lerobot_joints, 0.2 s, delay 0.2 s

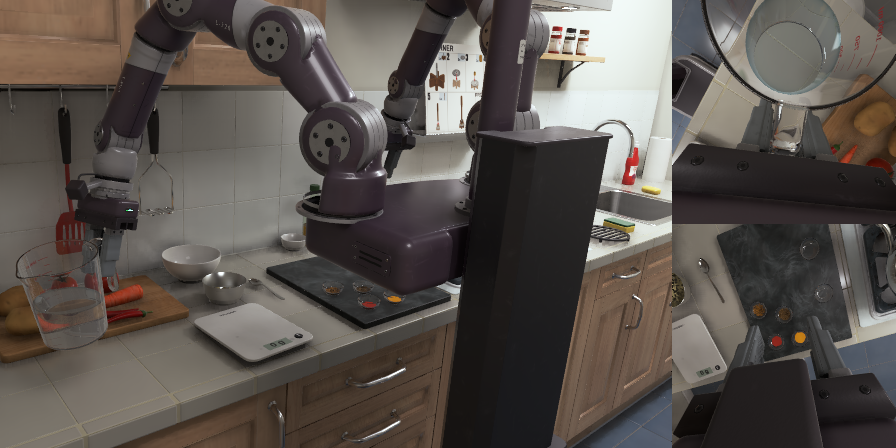R joints 8 1 36 114 0 10 0, 426 -235 312, 34 -5 -94, -13 -99 0, 50. L joints 28 38 21 94 -31 30 -67, 396 435 210, -11 23 -97, 91 41 0, 26. Torso joints 968. Base. Camera -592 756 603, 73 -62 -29, -64 -77 6
{"right_j1.pos": 7.6, "right_j2.pos": 0.7, "right_j3.pos": 35.7, "right_j4.pos": 113.7, "right_j5.pos": 0.5, "right_j6.pos": 9.5, "right_j7.pos": -0.5, "right_grip.pos": 54, "left_j1.pos": 28.4, "left_j2.pos": 37.7, "left_j3.pos": 21.3, "left_j4.pos": 93.6, "left_j5.pos": -30.5, "left_j6.pos": 29.9, "left_j7.pos": -67.2, "left_grip.pos": 28, "t1.pos": 968.2, "forward.pos": 0.0, "left.pos": 0.0, "turn_left.pos": 0.0}

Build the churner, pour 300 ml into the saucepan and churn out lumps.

{"right_j1.pos": 7.6, "right_j2.pos": 0.7, "right_j3.pos": 35.7, "right_j4.pos": 113.8, "right_j5.pos": 0.6, "right_j6.pos": 9.4, "right_j7.pos": -0.7, "right_grip.pos": 54, "left_j1.pos": 29.1, "left_j2.pos": 34.4, "left_j3.pos": 19.0, "left_j4.pos": 95.6, "left_j5.pos": -25.0, "left_j6.pos": 32.4, "left_j7.pos": -73.2, "left_grip.pos": 0, "t1.pos": 968.3, "forward.pos": 0.0, "left.pos": 0.0, "turn_left.pos": 0.0}
